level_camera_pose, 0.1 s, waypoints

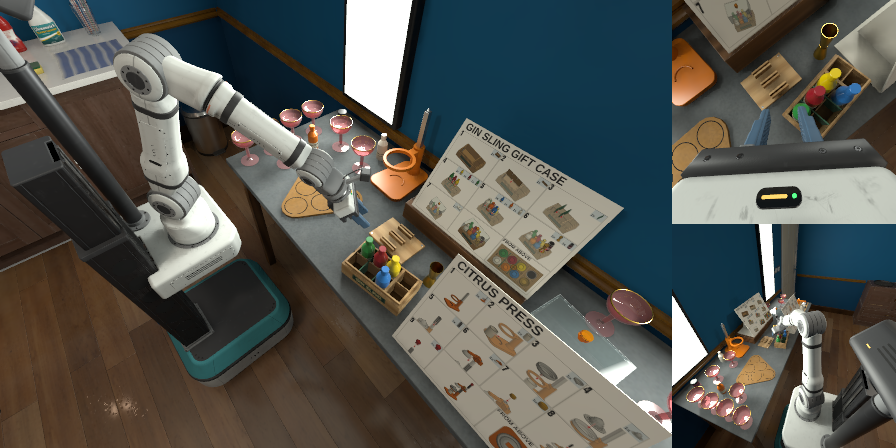R 78 678 553, 55 83 3, 5 1 -100, 38. Base. Camera 857, 0 79 62, 100 0 0
R519669388555583503505501400038 B500500500

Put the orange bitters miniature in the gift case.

R516669396555583508512501401038
